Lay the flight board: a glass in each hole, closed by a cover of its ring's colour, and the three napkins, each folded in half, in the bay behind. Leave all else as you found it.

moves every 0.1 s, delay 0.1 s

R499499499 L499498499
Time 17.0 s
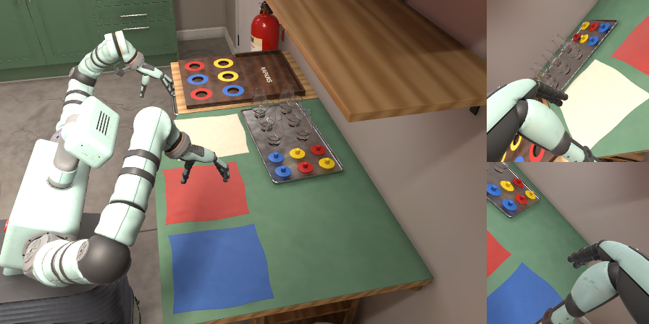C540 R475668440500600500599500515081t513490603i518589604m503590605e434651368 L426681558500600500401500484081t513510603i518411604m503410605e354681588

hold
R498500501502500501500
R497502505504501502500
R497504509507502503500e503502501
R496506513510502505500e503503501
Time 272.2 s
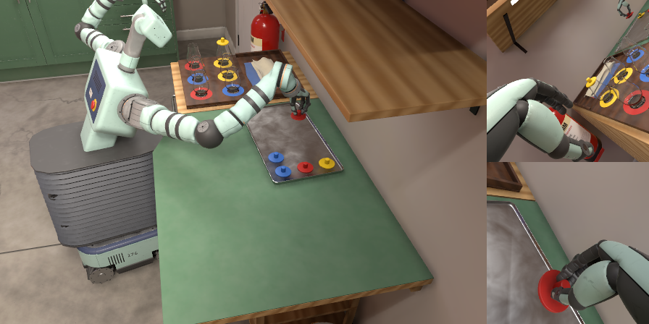C540 R543698562501600500583500556008t513528604i518548605m503550605e470690514 L402675726541591491412542520052t513493605i518429606m504428606e315697723

R465488531501497501500
R465489531
R465490531500497501500
R465490532
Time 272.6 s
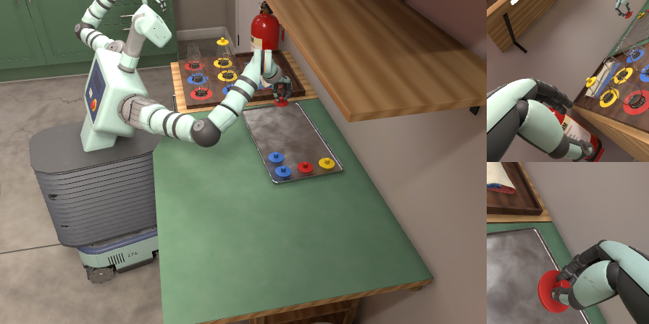C540 R529694576501600500581500558008t513528604i518548605m503550605e469688514 L402675726541591491412542520052t513493605i518429606m504428606e315697723

R466491532501497501500
R466492532501496501500
R466493532501496500500
R466494533501497500500
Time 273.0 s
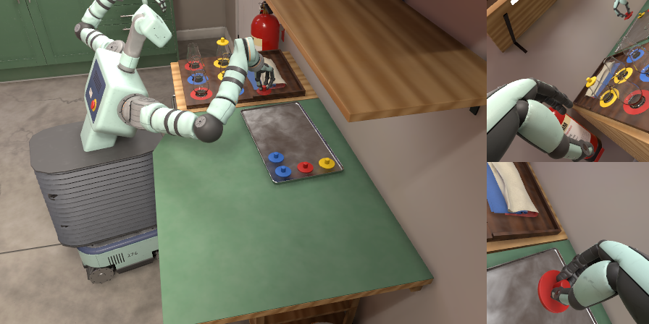C540 R514691590500600500578500562008t513528604i518548605m503550605e472685518 L402675726541591491412542520052t513493605i518429606m504428606e315697723

R468494533500497501500
R469494534500497501500
R469495535501497500500
R470496535501497500500
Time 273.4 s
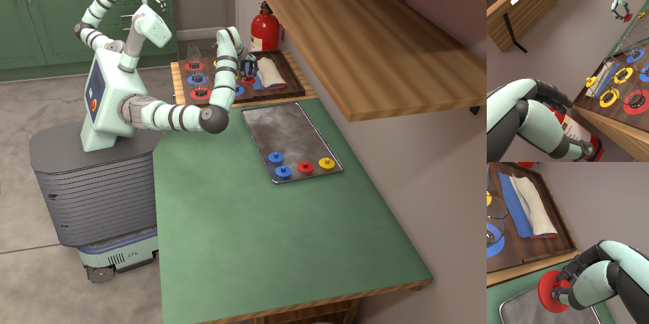C540 R500689606500600500576500566008t513528604i518548605m503550605e477682528 L402675726541591491412542520052t513493605i518429606m504428606e315697723

R471496536500497501500
R471495536500497500500
R472495537501496500500
R472496537501496500500
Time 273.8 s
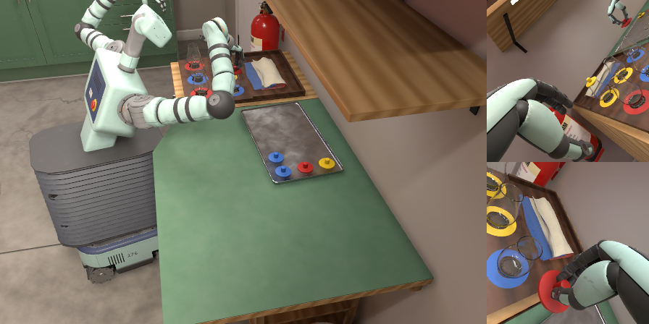C540 R488688622500600499573500569008t513528604i518548605m503550605e481677543 L402675726541591491412542520052t513493605i518429606m504428606e315697723

R473497536501497500500
R474497536501497500500
R473497537501496500500t500510496
R473497537500496500500e499496542
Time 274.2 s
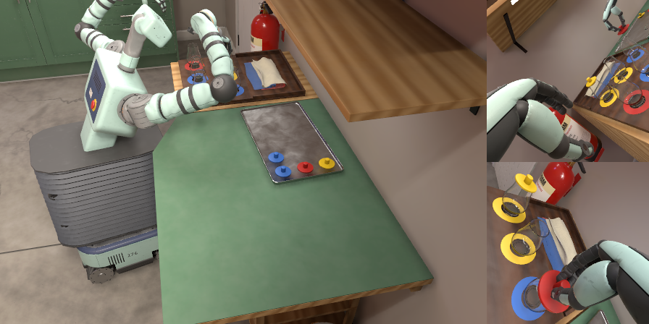C540 R476687640500600500569500573008t513528604i518548605m503550605e481671560 L402675726541591491412542520052t513493605i518429606m504428606e315697723

R474497537500497501500
R474498538501497501500
R474499537501497500500
R474498537501497500500
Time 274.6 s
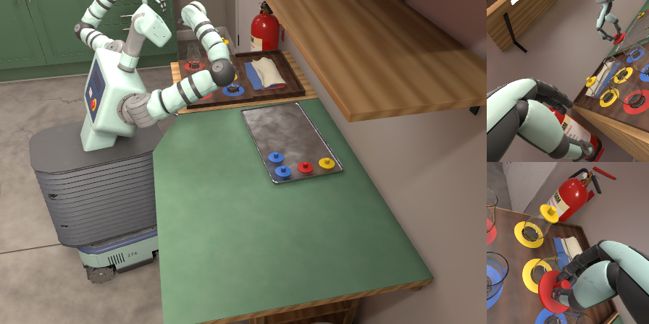C540 R465686657500600499565501576008t513528604i518548605m503550605e478668578 L402675726541591491412542520052t513493605i518429606m504428606e315697723

R475498537501497500500
R476499535501497500500e486503537
R478498533501497500500e485505535
R480498530e484504531
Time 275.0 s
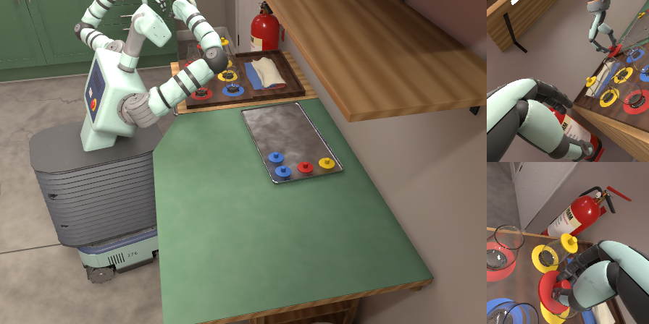C540 R454687674500600499562501579008t513528604i518548605m503550605e471667595 L402675726541591491412542520052t513493605i518429606m504428606e315697723

R482498527502499500500
R483499524502499499500
R485501520
R488504515
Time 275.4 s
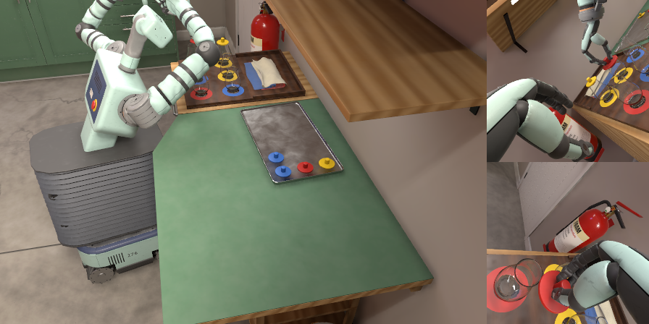C540 R446687686500600500561500580008t513528604i518548605m503550605e464667605 L402675726541591491412542520052t513493605i518429606m504428606e315697723

R491507512
R494507508
R495505505
R497502502
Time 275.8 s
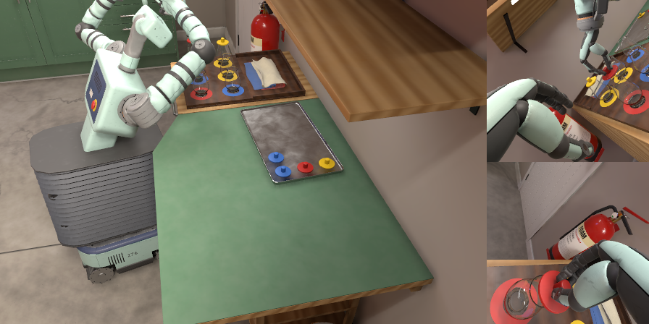C540 R443690692500600500561500580008t513528604i518548605m503550605e461668609 L402675726541591491412542520052t513493605i518429606m504428606e315697723

R499500500
hold
hold
hold
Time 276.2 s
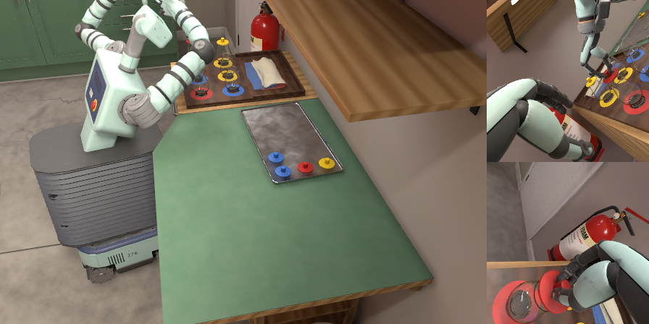C540 R443691693500600500561500580008t513528604i518548605m503550605e461669610 L402675726541591491412542520052t513493605i518429606m504428606e315697723

R499498498
R499499498
R499502498
R499506498
R499508498
R500507499
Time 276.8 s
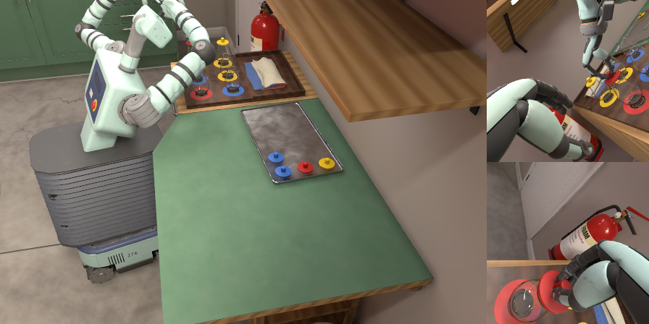C540 R442694692500600500560500580008t513528604i518548605m503550605e462670610 L402675726541591491412542520052t513493605i518429606m504428606e315697723

R499504499
R499501498
hold
hold
